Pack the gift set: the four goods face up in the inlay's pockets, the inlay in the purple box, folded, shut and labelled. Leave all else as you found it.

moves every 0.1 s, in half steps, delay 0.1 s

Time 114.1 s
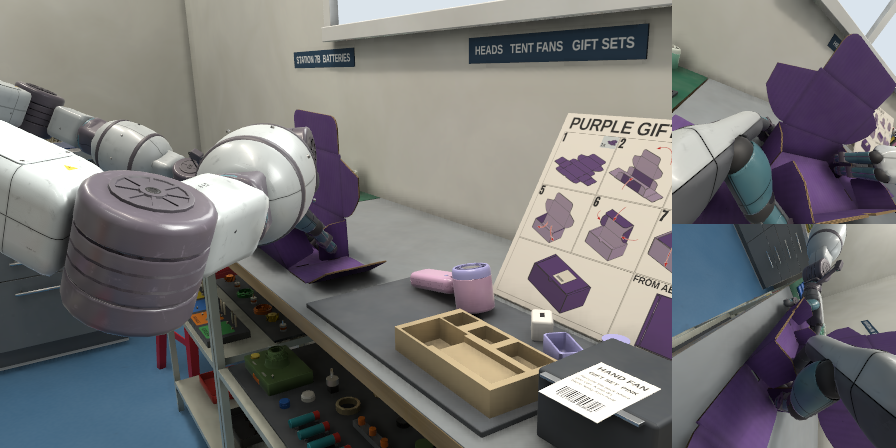C516 R490588523552580528453500588000t521548653i530567654m506564653e456543375 L463590563541547422411502454119t521527642i529361646m506364649e316527626

L502500504t501494503m500507503
L502502504500504500500t501493503i501507504m500507503
L500502502500504500500t500494502i501507504m500507503
Lm500507502
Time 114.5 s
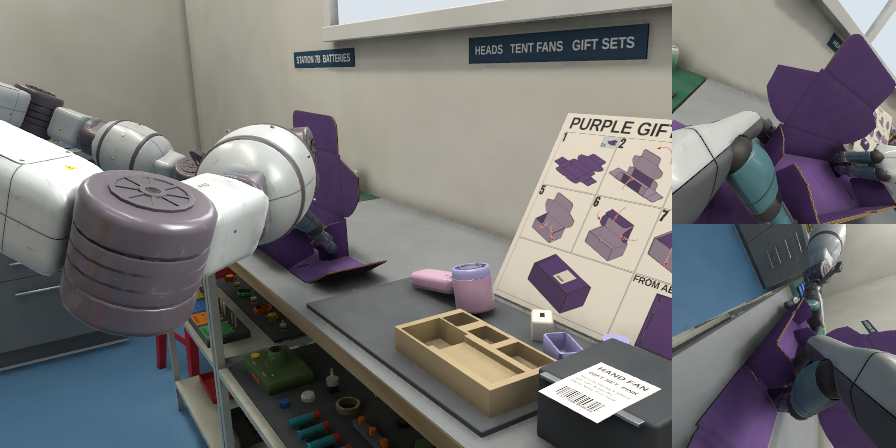C516 R490588523552580528453500588000t521548653i530567654m506564653e456543375 L463590564540547421410503456119t521522646i529366649m506369653e315528626

Lt499494502i501509504m500508502
Lt499493502i501511504m500508501
Lm500508501
Lt498495502
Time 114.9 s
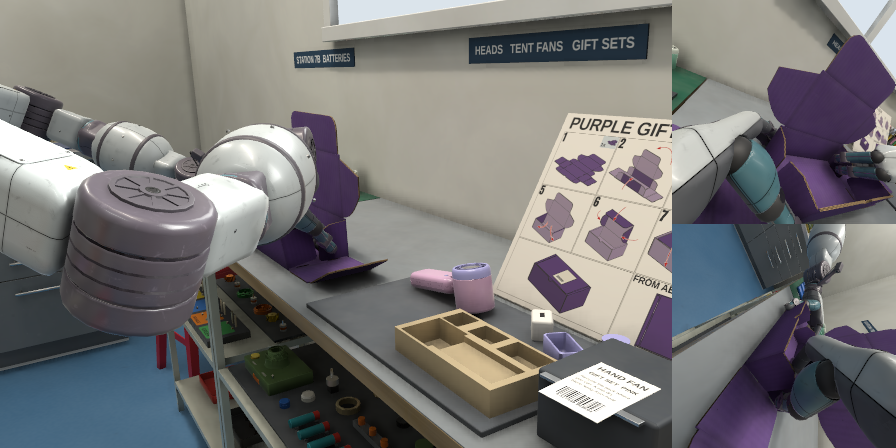C516 R490588523552580528453500588000t521548653i530567654m506564653e456543375 L463590565540547421410502456119t522518648i529369652m506373654e315528626

hold
hold
hold
hold
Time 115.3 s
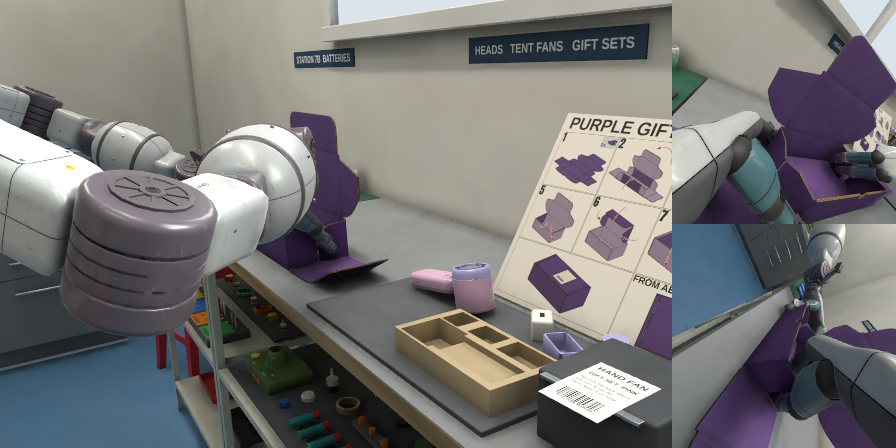C516 R490588523552580528453500588000t521548653i530567654m506564653e456543375 L463590565540547421410502456119t521517649i529372652m505374655e315528626

Lt497493501i501509503m501507501
Lt497488502i501513503m501509501
Lt496488502i501514503
Lt496482504i501520506m500514500
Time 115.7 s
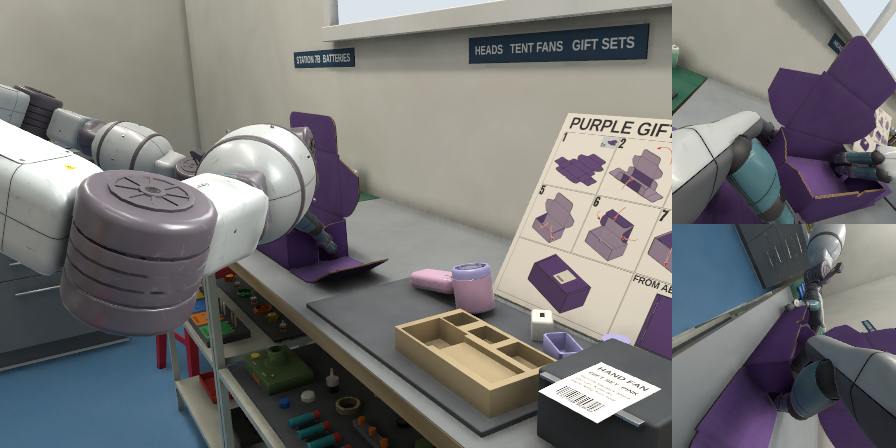C516 R490588523552580528453500588000t521548653i530567654m506564653e456543375 L463590565540547421410502456119t521515649i529372653m506375655e315528626

Li501518506m500515500
L502504496502504498500m500514500
L501506492504504496500i501525506m501512500
L501508492
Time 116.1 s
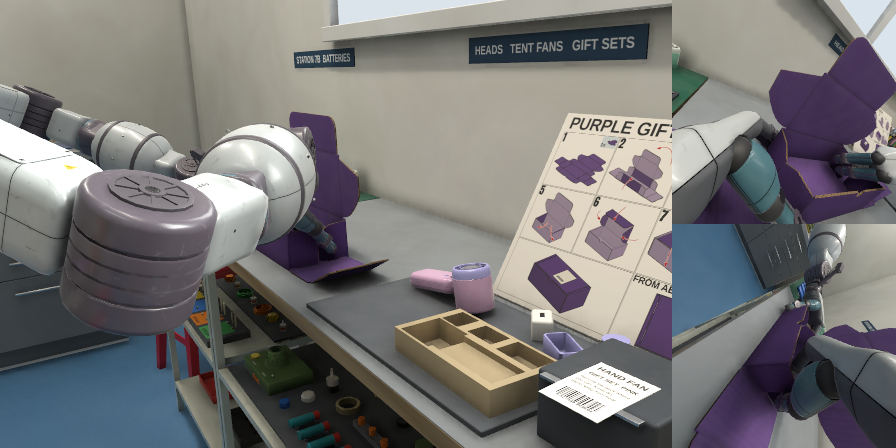C516 R490588523552580528453500588000t521548653i530567654m506564653e456543375 L463590565540546421410502456119t521517650i530367652m506376655e314529626

L501506492504502496500
L503506492506502496500
hold
hold
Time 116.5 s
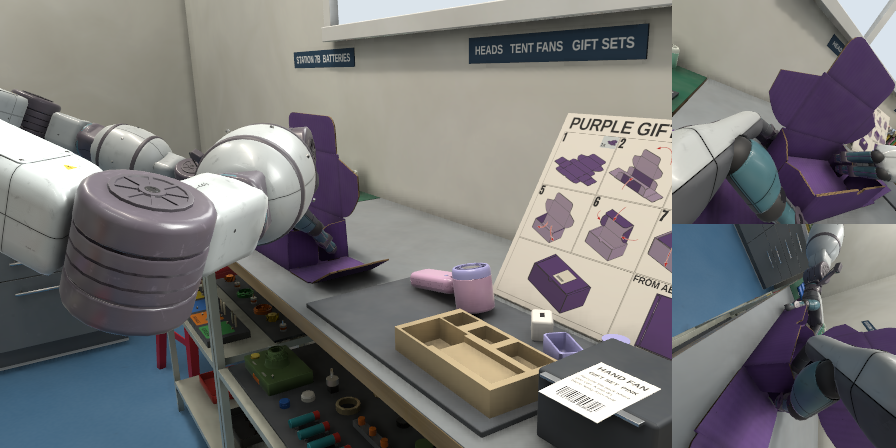C516 R490588523552580528453500588000t521548653i530567654m506564653e456543375 L462590565539547421410503457119t524517651i530368653m506376655e314530625

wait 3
Rt503509498i500496499m500497499 L503506492
Rt499500500i500499500m500499500 Lt493481503i501526506m500513500
Rt500499500i500501500m500501500 L503506494
hold
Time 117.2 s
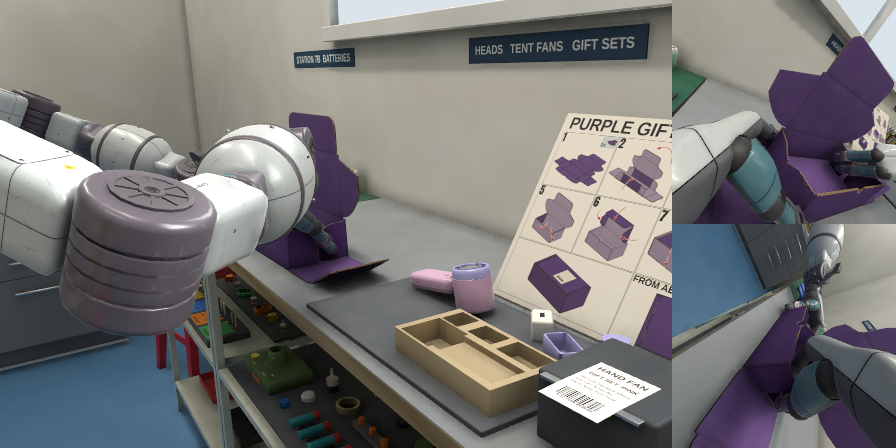C516 R489589523552581528453500588000t521546654i530567654m506565654e456543375 L463590565539547421410503457119t524518650i530369653m506376655e314530625

Rt501500500i500502500m500501500 L501506494
R502494500500500502500i500502500m500502500 Lm501512500
R501462494495498512500t501496499i500505500m500506500
R505424490488498521500t500492499i500509500m500510500
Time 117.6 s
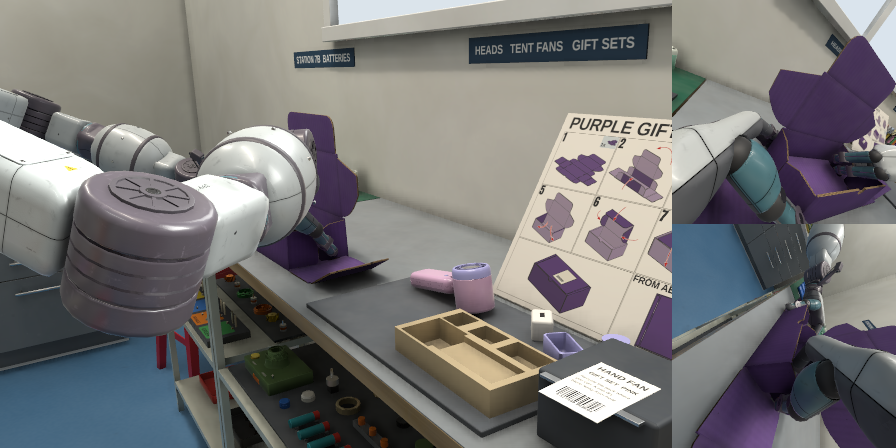C516 R490589523551581528453500588003t521545654i530569654m506567654e456543375 L463590565539547421410504457119t524518650i531370653m507376655e313530625

R507400485484498525500t500489499i500512501m500513501
R508400481484498527500t500492500m500510501
R525414464488500521500i500504500
R544430446493500513500t500499500
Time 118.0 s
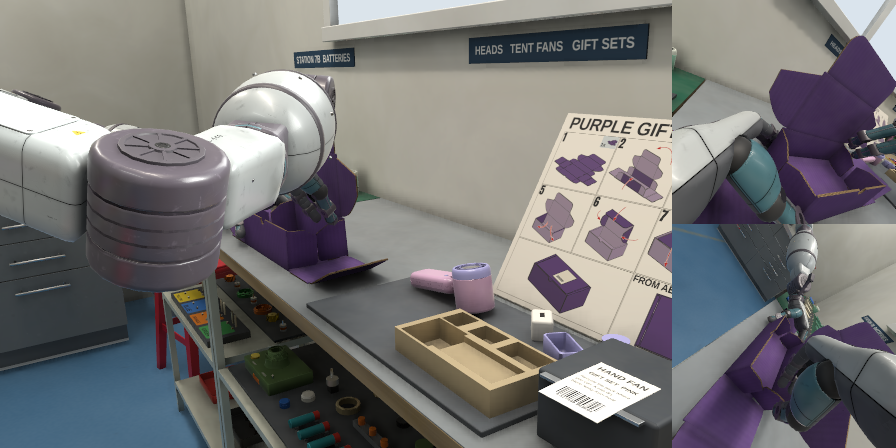C516 R491569518535592520451500587026t522535653i530581655m506581654e461532378 L463590565539547421410504457119t524518650i531370653m507376655e313530625

R562452445497500506500e502464476
R567466462e503476490
R572482492e510488519
R563490513e513496535
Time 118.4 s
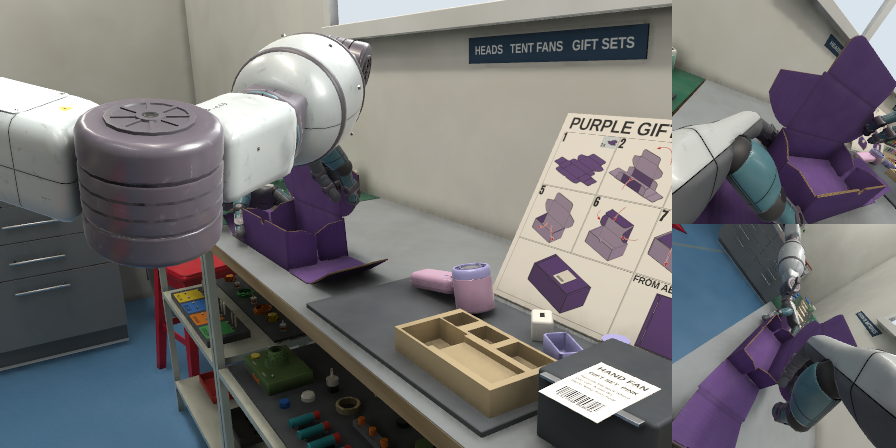C516 R503561510532593519451500587026t522535653i530581654m506581655e461528376 L463590565539547421410504457119t523518650i531370653m507376655e313530625

R524500500
R480506472
R454508452m500501500
R452508452
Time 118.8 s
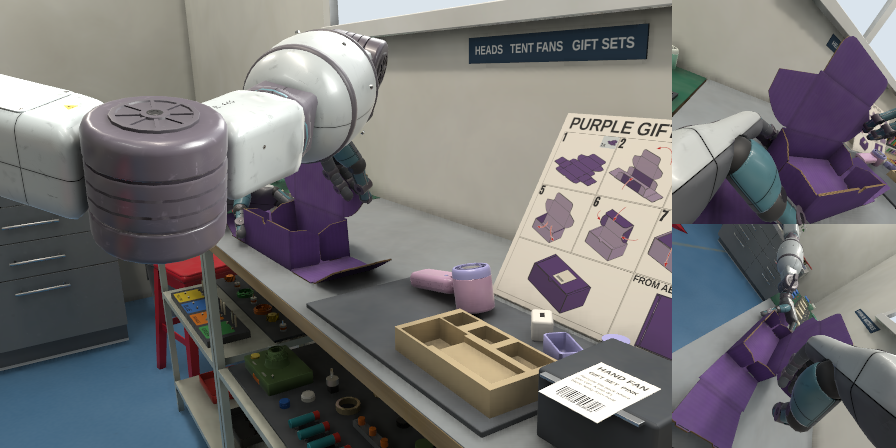C516 R504562508533593518451500587026t521535653i530581654m506581654e461527376 L463590565540547421410503456119t525518650i531370653m507377655e314530625

R467506471
hold
Lt492480503m500513501
hold
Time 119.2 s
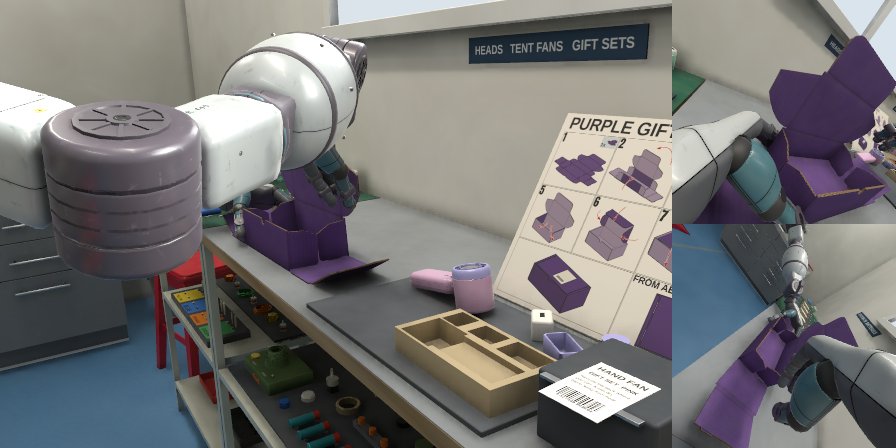C516 R498562503533593518451500587026t521535653i530581654m506582654e458527368 L463590565540547421410504457119t524518650i531370653m507376655e314530625

hold
Rt500499500i500503501m500499500
Rt499489502i498515503m500491495
Rt500473503i496529503m501475471
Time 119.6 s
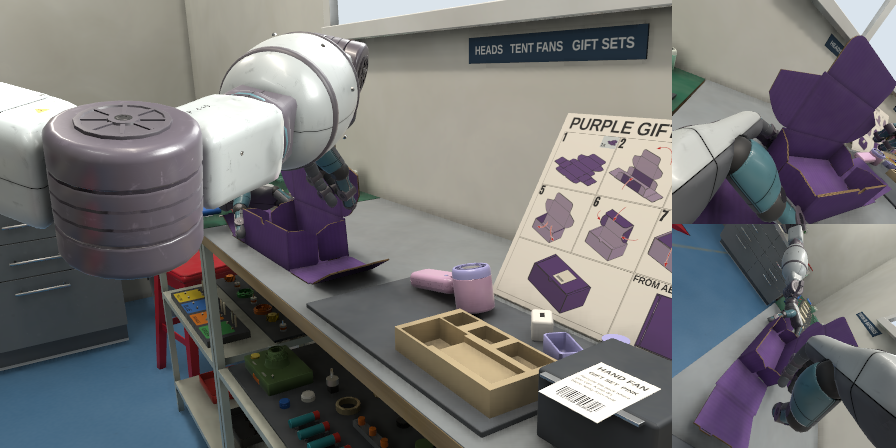C516 R498562503533593518451500587027t521534653i530582655m506581654e458527368 L463590565540547421410504457119t524518650i531370653m508376655e314530625

Rt500459500i494541499m502473450
Rt501466498i493531497m502484453
Rt500476496i495520495m501498470
Rm501500486
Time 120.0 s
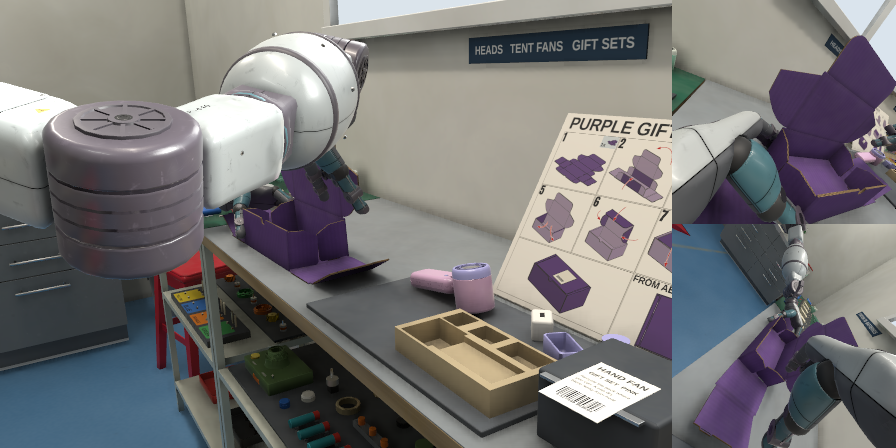C516 R498562503533593518451500587074t521494654i523624655m508554603e458527368 L463590565540547421410504457119t524518650i531370653m508376655e314530625

hold
Rm500500496
R502502498500500506500t500503501i500491502
R505504490501498518500t500507501i500488502
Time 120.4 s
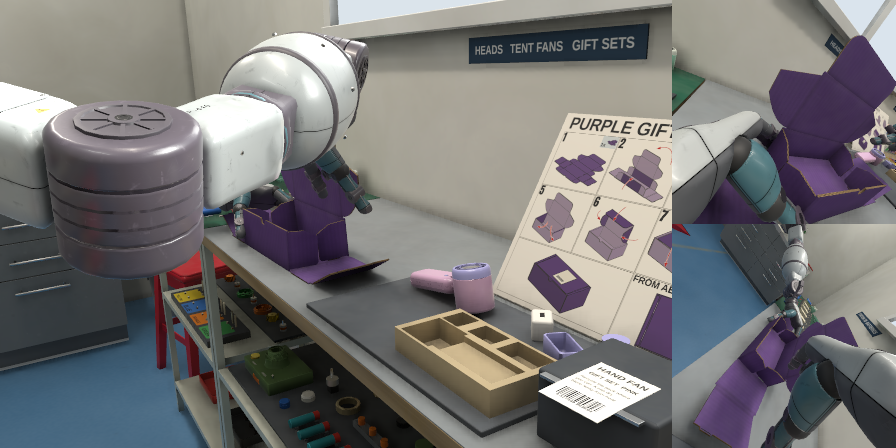C516 R498562502532593518451499587084t521487652i521628653m508554593e458528368 L463590565540547421410504457119t524518650i531370653m508376655e314530625

R509506483502496528500t500510501i500486501
R510506481503496532500t500511500i500488500
R510506481503496534500t500511500i500489500e503506510
R510506481503496534500t500511500i500490500
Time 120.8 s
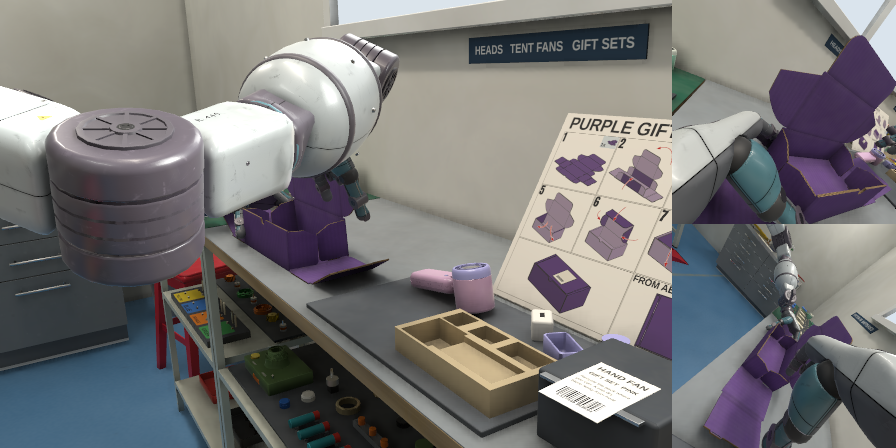C516 R499563499515597521450489586064t521499653i521612654m508555593e458529369 L463590565540547421410504457119t524518650i531370653m508376655e314530625

R510508479503496534500t500511500i500489500
R510514477503496532500t500511500i500489500
R513526469502498528500t500511500i500489500
R514546455506498520500t500510500i501489500
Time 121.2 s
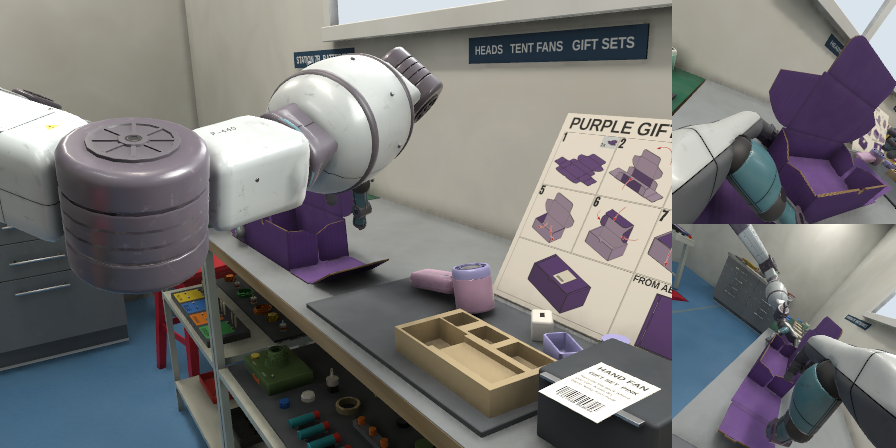C516 R500566494490597524452474584042t521514653i521597655m508555593e458532371 L463590565540547421410504457119t524518650i531370653m508376655e314530625

R514552451507500511500t500510500i501489500
R509536467t500510500i500495500
Rt500510500i500495500
Rt500501500
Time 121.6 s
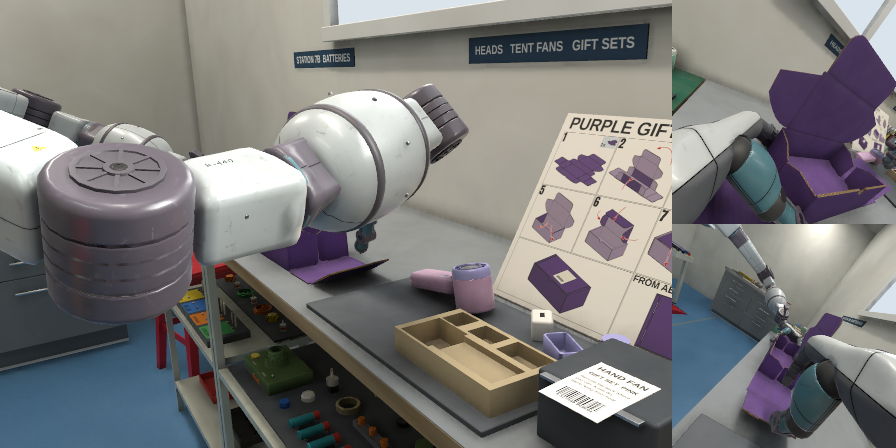C516 R502573487485595527454469583026t521525653i522588655m508555593e455536368 L463590565540547421410504457119t523518650i531370653m508376655e314530625

Rt501508499i502487498m500500498
R500500500t500501500i500499500m500499500
Rt500501500i500501500m500500501
Rt500501500i499506501m500500501
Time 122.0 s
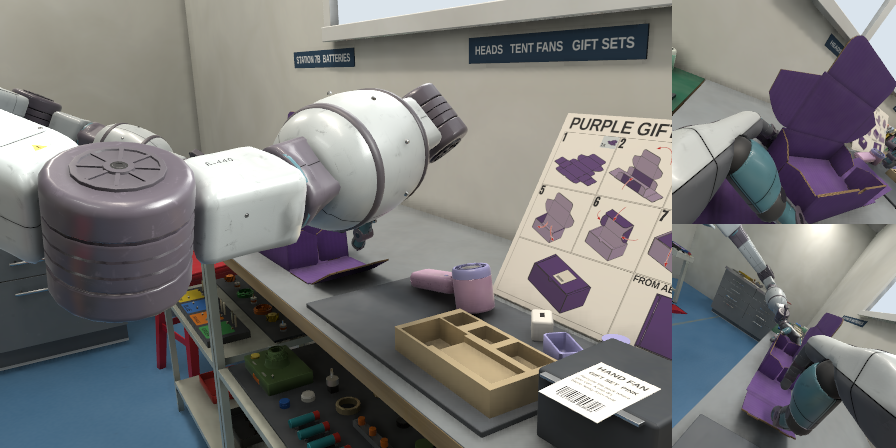C516 R501573488485595527454469583018t522529653i523581654m508554592e455536368 L463590565539547421410504457119t523518650i531370653m508376655e314530625

hold
hold
hold
R505544488504500502500e491512493
R508584479506500503500e485528491
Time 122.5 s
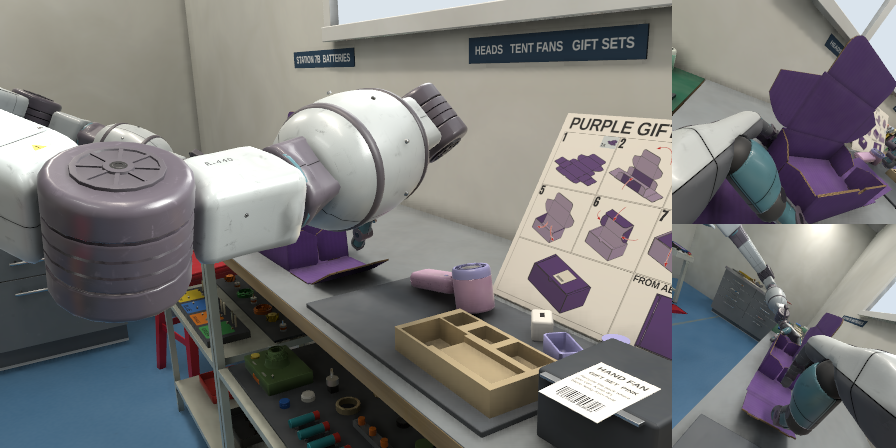C516 R501573488485595527454469583019t522530653i523586655m508554593e455536367 L463590565539547421410504457119t523518650i531370653m508376655e314530625

R501596492e486536499
R489566517e493530511
R481524536498500498500e501512514
R479492536494502497500e507494511
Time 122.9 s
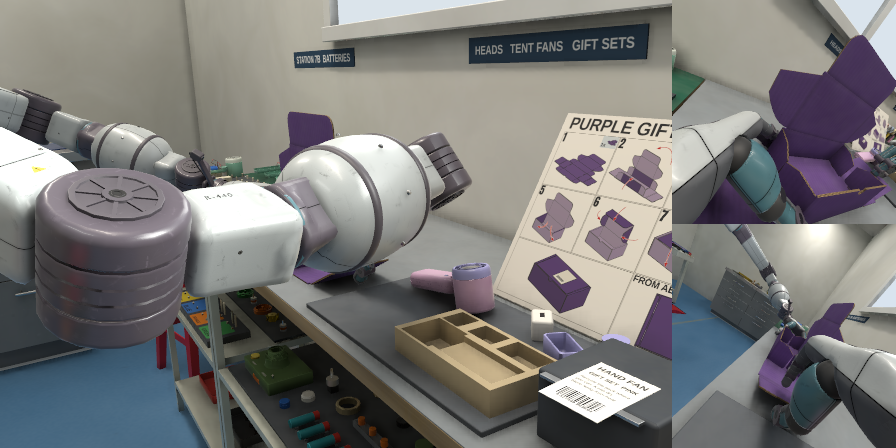C516 R501588488483594530454466582019t522530653i523586655m508554593e453542368 L463590565539547421410504457119t523518650i531370653m508376655e314530625

R481466536489502493500e515478511
R483460532485500491500
R488472521
R495488510496500498500
